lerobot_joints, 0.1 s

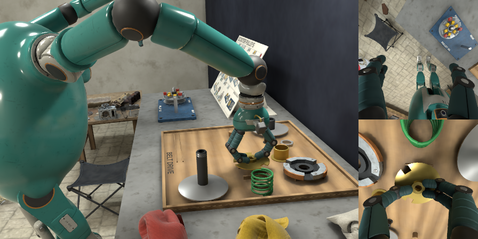R joints 48 113 -70 91 -65 58 20, 308 -631 41, 0 0 -100, -85 53 0, 17, tips 0 -19 129, 12 15 131, -12 15 131. L joints 106 55 -61 87 -77 108 -30, 488 148 284, 0 0 -100, 0 -100 0, 126, tips 0 75 145, 12 -74 147, -12 -74 147. Torso joints 469. Base. Camera -317 -1100 441, 60 72 -34, 75 -66 -7
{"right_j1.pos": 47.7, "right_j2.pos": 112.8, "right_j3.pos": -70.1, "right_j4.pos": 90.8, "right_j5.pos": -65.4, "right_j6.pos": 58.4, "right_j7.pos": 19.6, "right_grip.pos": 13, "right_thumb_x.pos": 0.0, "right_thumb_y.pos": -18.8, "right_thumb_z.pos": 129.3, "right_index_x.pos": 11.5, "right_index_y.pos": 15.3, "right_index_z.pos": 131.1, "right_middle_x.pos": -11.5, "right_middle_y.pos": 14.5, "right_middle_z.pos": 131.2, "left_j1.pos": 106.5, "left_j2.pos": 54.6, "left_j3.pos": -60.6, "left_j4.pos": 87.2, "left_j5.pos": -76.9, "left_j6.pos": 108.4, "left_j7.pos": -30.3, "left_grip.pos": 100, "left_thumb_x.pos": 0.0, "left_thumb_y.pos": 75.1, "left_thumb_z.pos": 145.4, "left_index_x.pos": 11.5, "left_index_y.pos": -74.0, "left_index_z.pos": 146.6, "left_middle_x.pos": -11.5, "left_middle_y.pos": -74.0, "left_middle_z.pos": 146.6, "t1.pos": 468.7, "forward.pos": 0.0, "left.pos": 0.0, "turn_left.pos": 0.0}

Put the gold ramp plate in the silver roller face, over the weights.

{"right_j1.pos": 49.5, "right_j2.pos": 112.3, "right_j3.pos": -66.6, "right_j4.pos": 96.2, "right_j5.pos": -69.1, "right_j6.pos": 61.2, "right_j7.pos": 19.9, "right_grip.pos": 2, "right_thumb_x.pos": 0.0, "right_thumb_y.pos": -11.9, "right_thumb_z.pos": 126.3, "right_index_x.pos": 11.5, "right_index_y.pos": 8.3, "right_index_z.pos": 127.6, "right_middle_x.pos": -11.5, "right_middle_y.pos": 8.1, "right_middle_z.pos": 127.5, "left_j1.pos": 106.5, "left_j2.pos": 54.6, "left_j3.pos": -60.6, "left_j4.pos": 87.2, "left_j5.pos": -76.9, "left_j6.pos": 108.4, "left_j7.pos": -30.4, "left_grip.pos": 100, "left_thumb_x.pos": 0.0, "left_thumb_y.pos": 75.1, "left_thumb_z.pos": 145.4, "left_index_x.pos": 11.5, "left_index_y.pos": -74.0, "left_index_z.pos": 146.6, "left_middle_x.pos": -11.5, "left_middle_y.pos": -74.0, "left_middle_z.pos": 146.6, "t1.pos": 468.7, "forward.pos": -0.1, "left.pos": -0.1, "turn_left.pos": 0.0}
